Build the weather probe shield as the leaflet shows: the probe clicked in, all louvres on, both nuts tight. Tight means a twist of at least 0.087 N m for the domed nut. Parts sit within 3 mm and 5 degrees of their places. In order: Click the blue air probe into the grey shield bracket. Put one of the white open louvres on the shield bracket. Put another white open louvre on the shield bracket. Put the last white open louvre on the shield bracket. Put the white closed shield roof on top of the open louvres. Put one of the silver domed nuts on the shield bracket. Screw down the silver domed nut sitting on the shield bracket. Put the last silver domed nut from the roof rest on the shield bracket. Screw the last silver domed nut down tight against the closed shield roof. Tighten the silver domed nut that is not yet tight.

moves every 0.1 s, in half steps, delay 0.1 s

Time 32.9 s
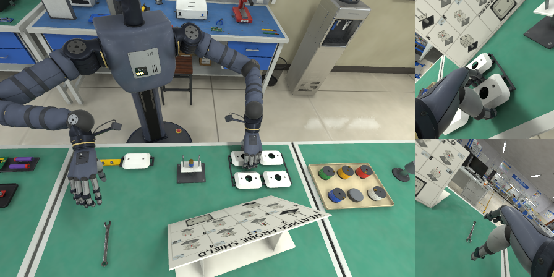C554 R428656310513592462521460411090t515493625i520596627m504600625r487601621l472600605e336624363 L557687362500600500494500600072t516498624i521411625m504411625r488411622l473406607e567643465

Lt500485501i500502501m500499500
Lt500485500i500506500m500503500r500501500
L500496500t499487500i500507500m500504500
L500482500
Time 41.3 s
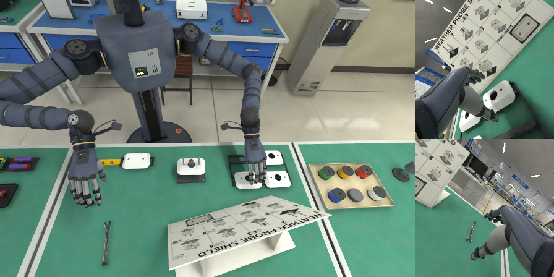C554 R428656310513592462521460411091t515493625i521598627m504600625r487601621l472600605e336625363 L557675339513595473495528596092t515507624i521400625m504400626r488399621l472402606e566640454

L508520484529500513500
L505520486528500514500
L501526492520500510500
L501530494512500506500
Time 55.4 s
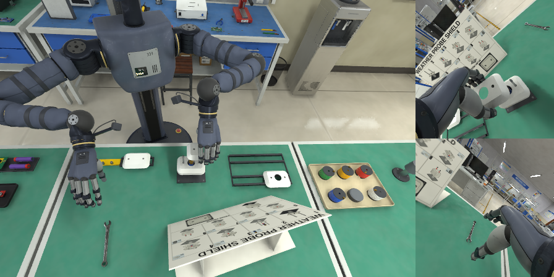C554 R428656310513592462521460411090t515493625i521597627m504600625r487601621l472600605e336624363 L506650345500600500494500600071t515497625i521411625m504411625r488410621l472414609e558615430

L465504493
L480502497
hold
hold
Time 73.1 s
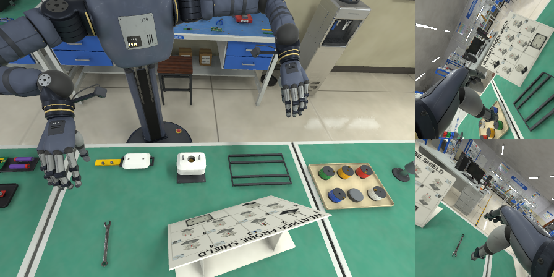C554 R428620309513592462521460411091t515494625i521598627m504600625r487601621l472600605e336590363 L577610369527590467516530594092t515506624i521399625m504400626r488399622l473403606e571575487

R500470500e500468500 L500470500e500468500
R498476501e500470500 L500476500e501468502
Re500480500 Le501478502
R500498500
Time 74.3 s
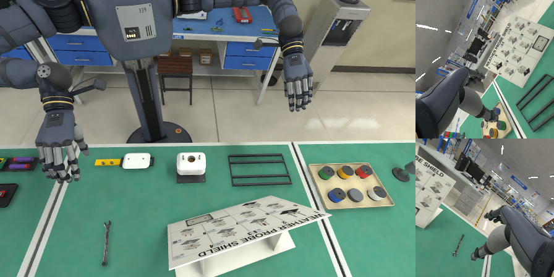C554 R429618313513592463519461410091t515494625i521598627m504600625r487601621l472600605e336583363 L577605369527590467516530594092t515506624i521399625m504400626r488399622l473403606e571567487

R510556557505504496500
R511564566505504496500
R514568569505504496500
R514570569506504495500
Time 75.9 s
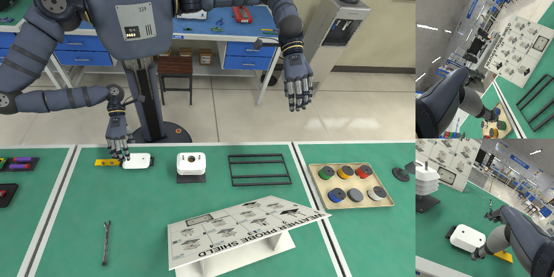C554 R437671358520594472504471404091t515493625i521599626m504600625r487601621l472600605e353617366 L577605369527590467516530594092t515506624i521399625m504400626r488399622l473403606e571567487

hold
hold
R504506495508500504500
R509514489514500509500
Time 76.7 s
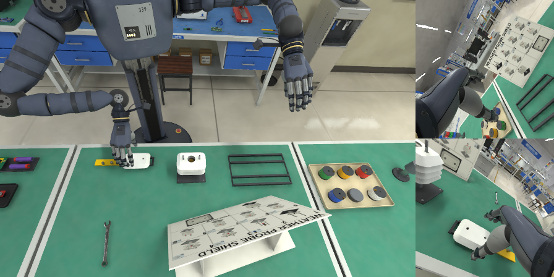C554 R439677356509599488506487401091t515493625i521599626m504600625r487601621l472600605e356617363 L577605369527590467516530594092t515506624i521399625m504400626r488399622l473403606e571567487

R509532491519500513500e523498488
R504532495511500509500i500503499
R502530499
R500524500i500501499
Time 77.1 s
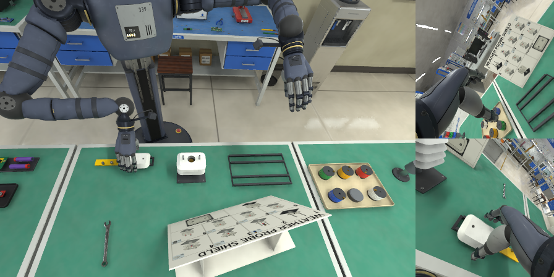C554 R441684354500600500506500400091t515493625i521599626m504600625r487601621l472600605e362618361 L577605369527590467516530594092t515506624i521399625m504400626r488399622l473403606e571567487

R498514501
hold
hold
Rt500503500m500495500r500495500l500501500
Rt500511500i501497498m500487500r500487500l500495502
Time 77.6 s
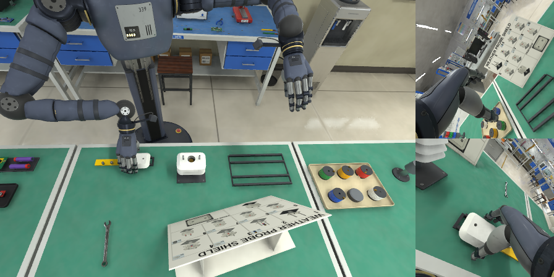C554 R440686355500600500506500400089t515493625i520596627m504600625r487601621l472600605e362619362 L577605369527590467516530594092t515506624i521399625m504400626r488399622l473403606e571567487

Rm500487500r500487500l501494503
Rt500509499i500495498m500494500r500494500l501494503
Rt500497499i500492499m500501500r500495500l500491503
Rt500502500i500501500m500499500r500499500l500494502
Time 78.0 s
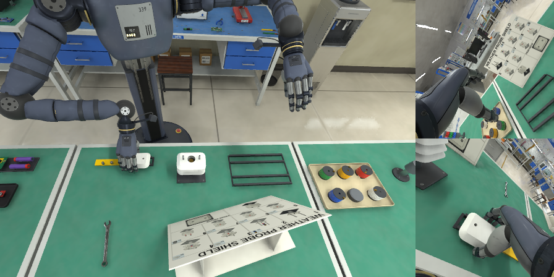C554 R440686355500600500506500400074t515502624i521592625m504590625r487589621l472595607e362619362 L577605369527590467516530594092t515506624i521399625m504400626r488399622l473403606e571567487

Rt500508501i500501501m500497500r500499500
Rt500515501i500501501m500496500r500499500
R500498500t500511501i500497501r500497500
R500484500t499510500i500495500m500493499l500498500
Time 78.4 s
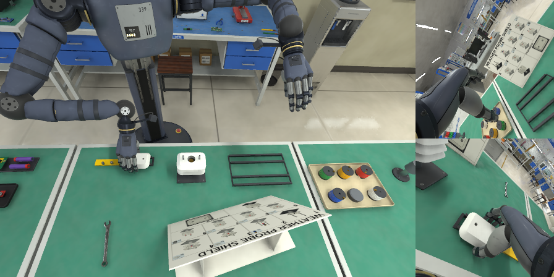C554 R440686355500600500506500400072t516503625i521592626m504590625r487588621l472589609e362619362 L577605369527590467516530594092t515506624i521399625m504400626r488399622l473403606e571567487

R502466499
R506448498
R513434498t499511500i500497500m501494500e509478481
R532426494e528478474
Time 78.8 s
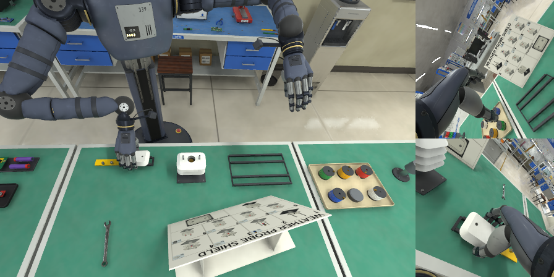C554 R441680354500600500506500400071t515503624i521590626m504589625r487587621l472587609e362617361 L577605369527590467516530594092t515506624i521399625m504400626r488399622l473403606e571567487

R555422490e552486472
R572424487e570488471
R581430483e582488473
R586432482e588484475
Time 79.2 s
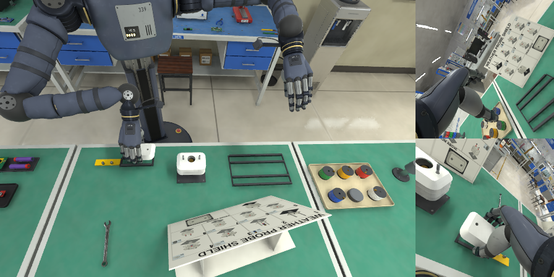C554 R451664353500600500506500400071t515503624i521590626m504589625r487587621l472587609e372614355 L577605369527590467516530594092t515506624i521399625m504400626r488399622l473403606e571567487

R587436483e590482481
R591448483e592482487
R596466482e595484495
R600486481e594488503
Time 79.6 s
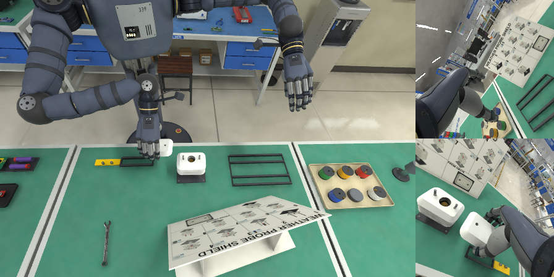C554 R470651349500600500506500400071t515503624i521590626m504589625r487587621l472587609e391610351 L577605369527590467516530594092t515506624i521399625m504400626r488399622l473403606e571567487

R597500481e587492511
R584506483e574492513
R569506486
R552506489
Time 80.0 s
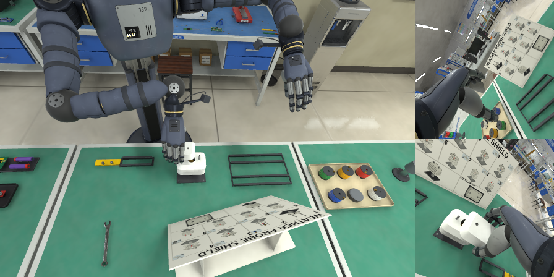C554 R490650345499600501506501400071t515503624i521590626m504589625r487587621l472587609e410608353 L577605369527590467516530594092t515506624i521399625m504400626r488399622l473403606e571567487

R536504491
R518502494
hold
R498500501
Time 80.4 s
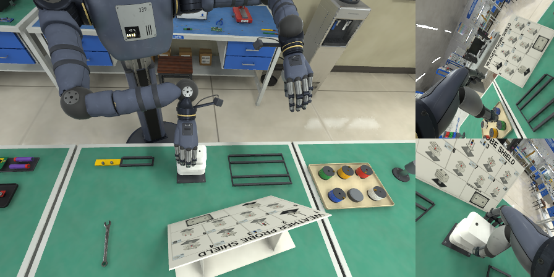C554 R499650344499600500506500400071t515503624i521590626m504589625r487587621l472587609e417607355 L577605369527590467516530594092t515506624i521399625m504400626r488399622l473403606e571567487

hold
hold
hold
R500504500498496504500
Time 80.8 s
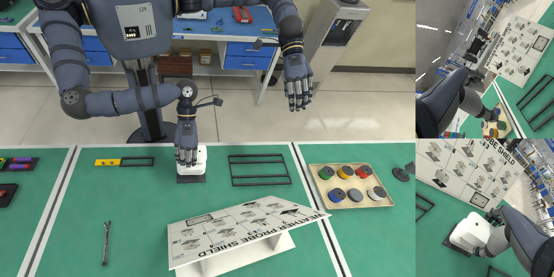C554 R499651344500600500506500400071t515503624i521590626m504589625r487587621l472587609e417607355 L577605369527590467516530594092t515506624i521399625m504400626r488399622l473403606e571567487

R500510500496492508500
R502512499496494508500
R500512500
R500514500
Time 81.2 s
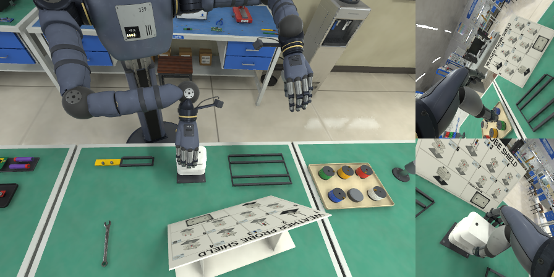C554 R499653343495600498510498401071t515503624i521590626m504589625r487587621l472587609e418607356 L577605369527590467516530594092t515506624i521399625m504400626r488399622l473403606e571567487

R500518500
R500520500
R498524501
R498522501
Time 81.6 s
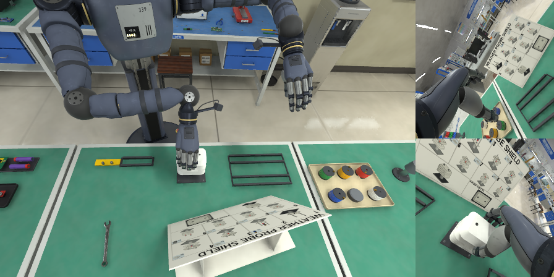C554 R499657343495600498510498401071t515503624i521590626m504589625r487587621l472587609e418609356 L577605369527590467516530594092t515506624i521399625m504400626r488399622l473403606e571567487

R500518500
hold
hold
hold
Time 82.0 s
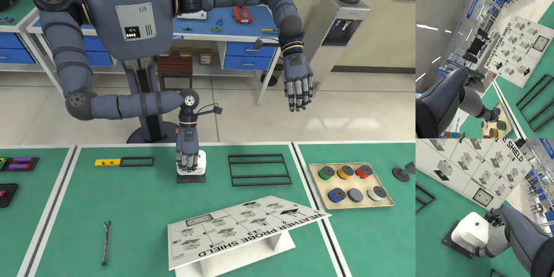C554 R499660343495600498510498401071t515504624i521590626m504589625r487587621l472587609e418610357 L577605369527590467516530594092t515506624i521399625m504400626r488399622l473403606e571567487

Rt500505500i500498500m500497500r500499500
Rt499500500i500499500m500499500r500499500
Rt500499500i500502500m500502500r500502500l500502500
Rt500498500i500503500m500503500r500503500
Rt500498500i500504500m500503500r500504500l500503500
Ri500501500
Rm500502500r500505500l500506498
Ri500500499
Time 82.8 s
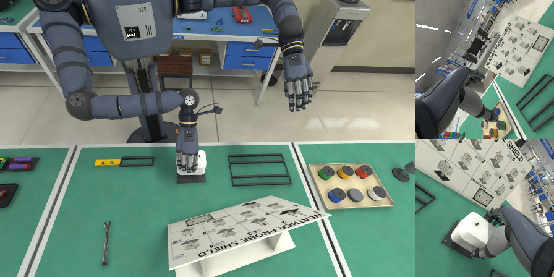C554 R499660343495600498510498401079t515500624i521594626m504593625r487591621l472591609e418610357 L577605369527590467516530594092t515506624i521399625m504400626r488399622l473403606e571567487

R498494501t500492500i500508500m500509500r500509500l500509496
R498480501t500488499i500513499m500513500r500512500l500508496
R500464500r500508500l500508496
R499454498r500506500e502474489
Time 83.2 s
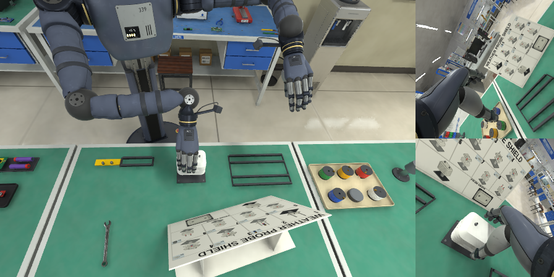C554 R499658344495600498510498401095t515492624i521602625m504602626r487601622l472600605e418610357 L577605369527590467516530594092t515506624i521399625m504400626r488399622l473403606e571567487

R500454500
R500460500
R500472500
hold
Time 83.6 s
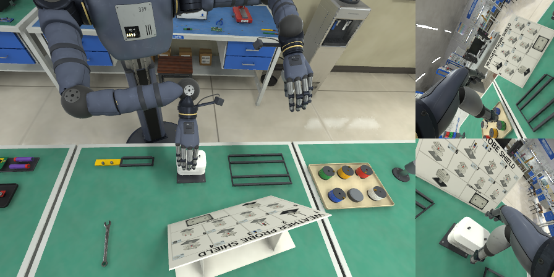C554 R499650343495600497510498401096t515488623i521604625m504607626r487607621l472604602e418605355 L577605369527590467516530594092t515506624i521399625m504400626r488399622l473403606e571566487

R500496500
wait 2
Rm500499500
Ri498501499m500482499r500492501l500499501
Ri496501499m500455487r501462497l502480507
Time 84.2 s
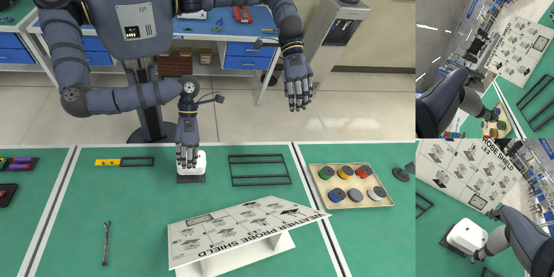C554 R499647343495600498510498401096t515488623i521604625m504607626r487607621l472604602e419604355 L577605369527590467516530594092t515506624i521399625m504400626r488399622l473403606e571567487

Ri495502499m502444463r502437471l505449499
Rm502461455r502447450l507438471
Rm502483469r502475454l505460452
Rr501496477l502487464
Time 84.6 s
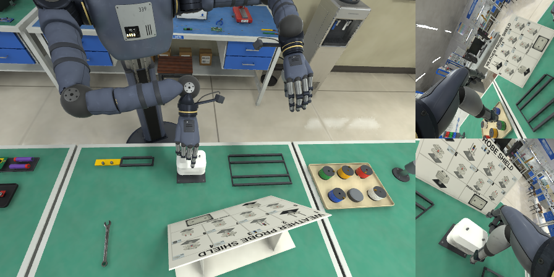C554 R499647343495600498510498401073t515488623i516604624m505547591r489544593l477551599e419604355 L577605369527590467516530594092t515506624i521399625m504400626r488399622l473403606e571567487

Rm500499493l499502485
Rr500500498l500501496
R488500501t500513502i499492502r500501496l500501496
R469500505t500517502i499489502
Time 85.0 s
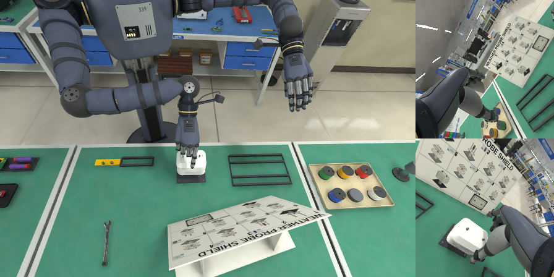C554 R499647343495600498510498401072t515488623i516606624m506544575r490540570l478539562e419604355 L577605369527590467516530594092t515506624i521399625m504400626r488399622l473403606e571566487

R449502508500498500500t500514501i500488501
R431502511499496498500t500509500i500489500r500500499
R413504514496492498500t500509499i500490499e417506481
R403508516492486499500t500511500i500489500e400502482
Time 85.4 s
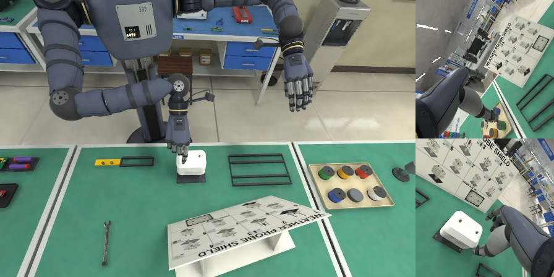C554 R491647345496600497511498401049t515504625i515592626m506544574r490541566l478539559e409606352 L577605369527590467516530594092t515506624i521399625m504400626r488399622l473403606e571567487

R399516517489482498500t500511500i500488500e390502489
R397524518486480498500t500510500i500488500e383502499
R397532518486480498500t500509500i500488500
R400538516489480498500t500509500i500489500
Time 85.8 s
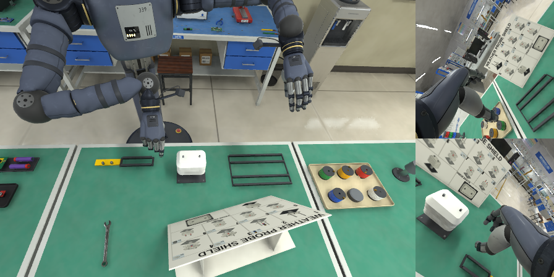C554 R471650347498599490522490403029t515517625i515578626m506544574r490540566l478539559e386607350 L577605369527590467516530594092t515506624i521399625m504400626r488399622l473403606e571567487

R402546515489480498500t500504500i500495500
R405550515488480497500t500504500i500496500
R407552516488480497500t500502499i500497499e388484540
R407550516486480498500t501507498i501492498m500500498r500500498l501500499e391476545
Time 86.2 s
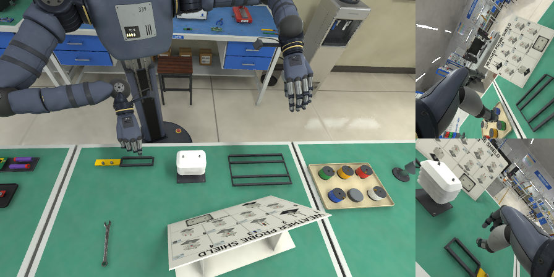C554 R450658350503598480536480409015t515525625i515567626m506544574r490540566l478539559e360607356 L577605369527590467516530594092t515506624i521399625m504400626r488399622l473403606e571566487

R406550514486480498500t500502499i500498499m501500500r500499500l501500500e396474554
R407550516488480497500t500505499i500496499m500500499r500500499l500500499e404468558
R415546515490484497500t500507499i500494499m500500497r500500497l500500497
R425540513494490499500t500508498i501492498
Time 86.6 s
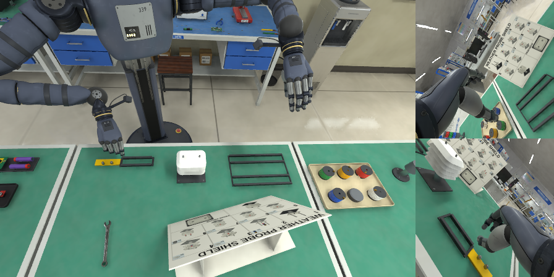C554 R428670354509595470550470419008t515530623i516562624m507544573r490540565l479539559e339601366 L577605369527590467516530594092t515506624i521399625m504400626r488399622l473403606e571567487

R440534509497494500500t499495501i499506501m500500502r500500502l500500502
R455526506i499509502m500500502r500500502l500500502
R472516503i499508502m500500502r500500502
R488506501m500500502r500500501l500500501
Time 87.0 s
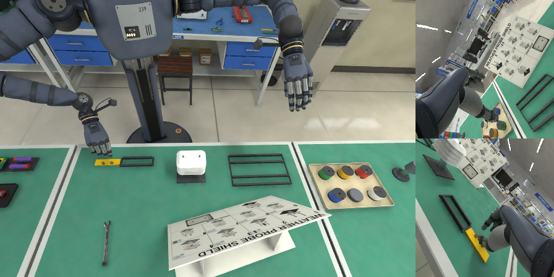C554 R414677356511594468554467422008t515531623i516563625m506544573r490540565l478539558e329596374 L577605369527590467516530594092t515506624i521399625m504400626r488399622l473403606e571567487

hold
Rm500500501
hold
R502500496504500502500
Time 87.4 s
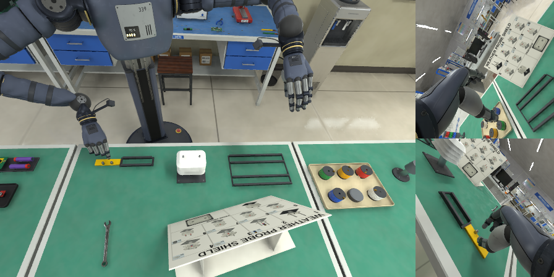C554 R413678356511594468554467422012t514528624i515565625m506543574r490540566l478539559e328596375 L577605369527590467516530594092t515506624i521399625m504400626r488399622l473403606e571567487

R506502491511500505500
R507506485519500506500
R509508481523500508500l501500500
R510508480527500510500
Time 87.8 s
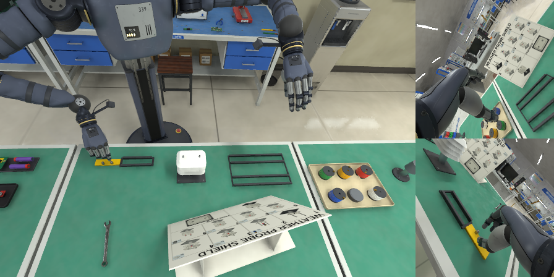C554 R414679354508597478555477419012t514528624i515565625m506543574r490540566l478539559e329595374 L577605369527590467516530594092t515506624i521399625m504400626r488399622l473403606e571567487

R511510482527500510500
R508512487524500510500
R504514492520500507500
R504516495512500503500
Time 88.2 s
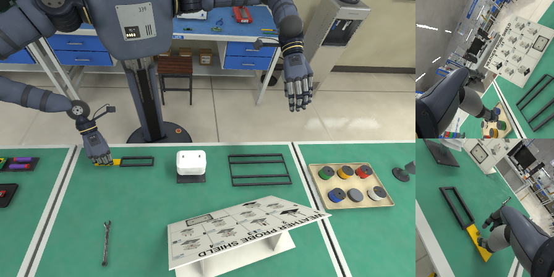C554 R415682351501600496556496417012t514528624i515565625m506543574r490540566l479539559e331593370 L577605369527590467516530594092t515506624i521399625m504400626r488399622l473403606e571567487

R502518499506500501500
R498516501e510504493
hold
hold
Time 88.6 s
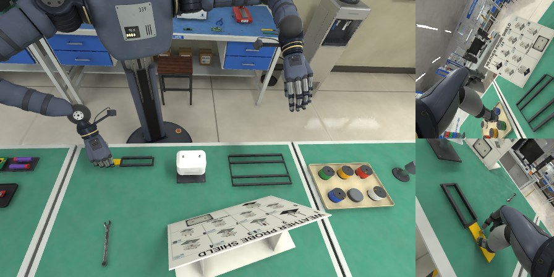C554 R415685351500600500555500417012t514528624i515565625m506543574r490540566l479539559e333594368 L577605369527590467516530594092t515506624i521399625m504400626r488399622l473403606e571567487

hold
Rt500504500i500496500
hold
Rt500504500i500495500
Rt500503500i500495500
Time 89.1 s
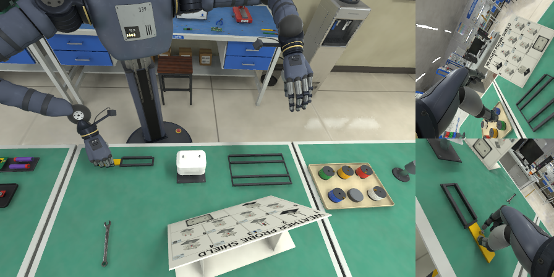C554 R415685351500600500555500417008t515530624i515563625m506543574r490540566l479539559e333594368 L577605369527590467516530594092t515506624i521399625m504400626r488399622l473403606e571567487

Rt500503500i500495500
Rt500503500i500495500
Rt500503500i500495500
Rt500499500i500498500
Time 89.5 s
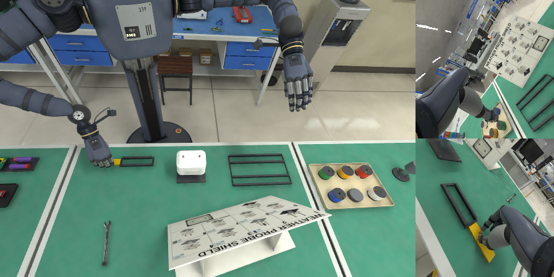C554 R415685351500600500555500417002t515534624i516557626m506543574r490540566l479539559e333594368 L577605369527590467516530594092t515506624i521399625m504400626r488399622l473403606e571567487

Rt501503499i501495498m500500499r500500499
R500500500t501508497i501491496m500500497r500500497l500500497
R500492500t501509497i501493497
R500478500t501509498i501493498m500500497r500500497
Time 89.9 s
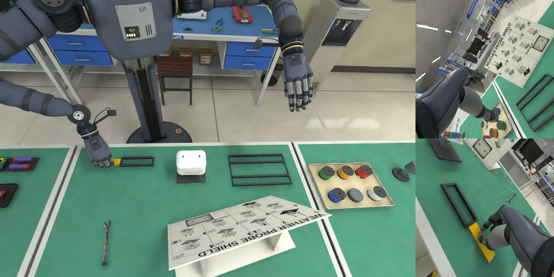C554 R415685351500600500555500417000t515534624i516555625m506544572r490540564l479539558e333594368 L577605369527590467516530594092t515506624i521399625m504400626r488399622l473403606e571567487

R504462499m500500497r500500497l501501498
R513450498m500500497r500500497l501501498
R532442496i501491497m500500497r500500497l501501498
R555440494m500500497r500500497l500500498
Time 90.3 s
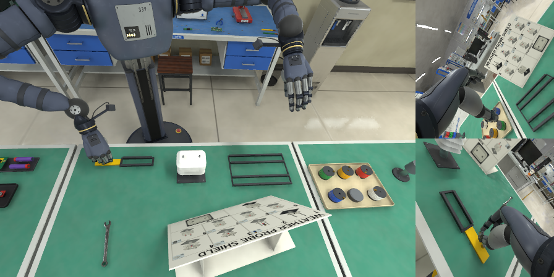C554 R417676351500600500555500417000t515535624i516556626m507544569r490540561l479540555e332591369 L577605369527590467516530594092t515506624i521399625m504400626r488399622l473403606e571567487

R574444493
R587450491m500500497r500501498l500500498e567506446
R593454492e579504442
R592454490i501492497m500500497l500501498e583502447
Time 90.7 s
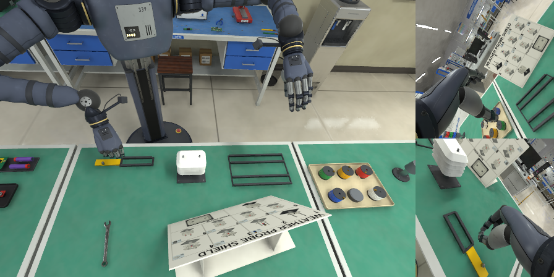C554 R434665349500600500556500417000t515535624i516555626m507544565r490540558l479540552e341591361 L577605369527590467516530594092t515506624i521399625m504400626r488399622l473403606e571567487

R592452490m500501498r499501499e585500453
R593452492e588498458
R593454492e592492463
R595456490r500501499e592488467
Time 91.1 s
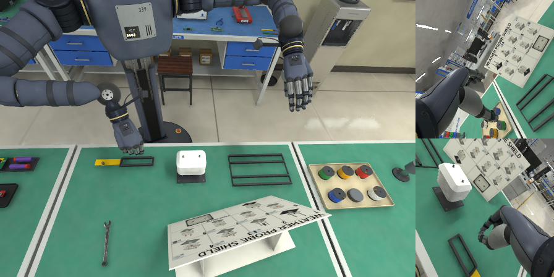C554 R453655348500600500556500417000t515535624i516555625m507545563r490541557l478541551e359591351 L577605369527590467516530594092t515506624i521399625m504400626r488399622l473403606e571567487

R596460489
R597468491
R601476493
R602488494e601500496
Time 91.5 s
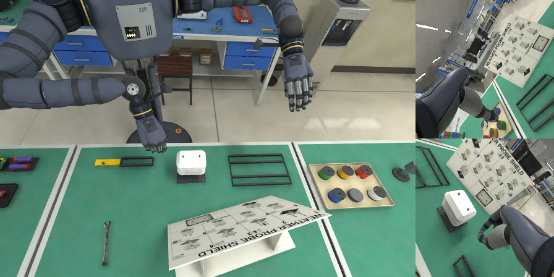C554 R474647346500600500555500417000t515535624i516555625m507545563r490542556l478541551e380589345 L577605369527590467516530594092t515506624i521399625m504400626r488399622l473403606e571567487

R600498494e597496501
R592504494
R581506495
R568504495
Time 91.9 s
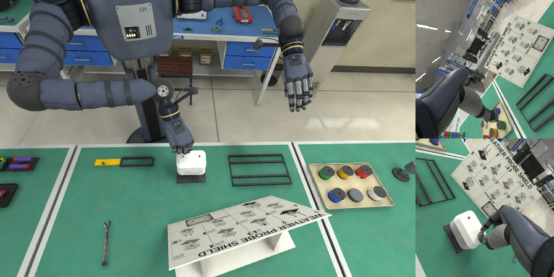C554 R495647344499600500556501417000t515535624i516555625m507545563r490542556l478541551e400589345 L577605369527590467516530594092t515506624i521399625m504400626r488399622l473403606e571567487

R552504497
R536502498
R523500501
R510500500
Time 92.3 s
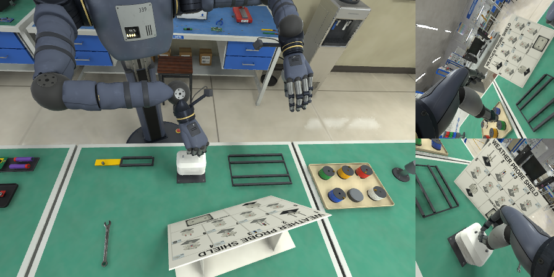C554 R505648344500600500556500417000t515535624i516555625m507545563r490542556l478541551e412591348 L577605369527590467516530594092t515506624i521399625m504400626r488399622l473403606e571567487

R502500499
hold
hold
R500500497
R500504497
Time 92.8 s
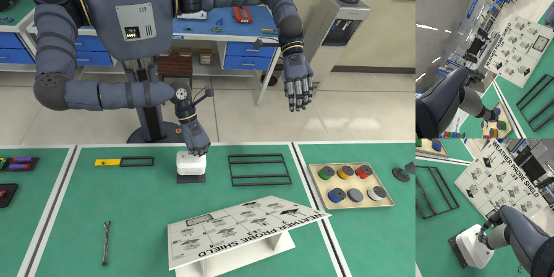C554 R506648344500600500556500417000t515535624i516555625m507545563r490542556l478541551e413591348 L577605369527590467516530594092t515506624i521399625m504400626r488399622l473403606e571567487

R502510499
R500514500
R500514500
R500512500
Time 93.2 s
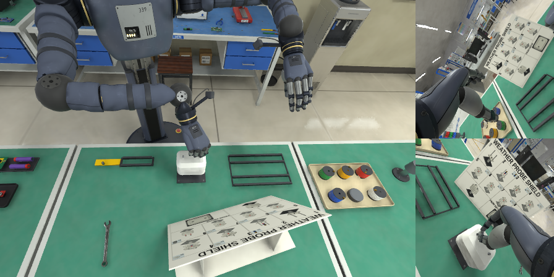C554 R506650343500600500556500417000t515535624i516555625m507545563r490542556l478541551e413592349 L577605369527590467516530594092t515506624i521399625m504400626r488399622l473403606e571567487

R500508500
R498506501
R498504501
R500504500
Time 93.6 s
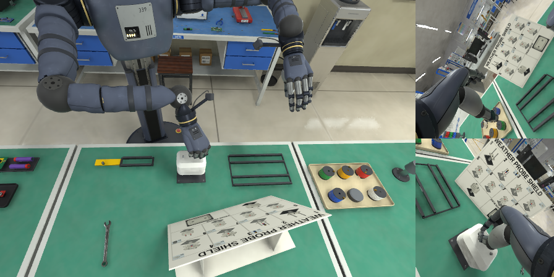C554 R506652344500600500556500417000t515535624i516555625m507545563r490542556l478541551e413593349 L577605369527590467516530594092t515506624i521399625m504400626r488399622l473403606e571567487

hold
R500502500
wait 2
Rt500506498i501495498r500501500
Rt500502499i500498499
R498500501t500499500i500501500r500499500
Rt500498500i500502500r500499500
Rt500497500i499503500
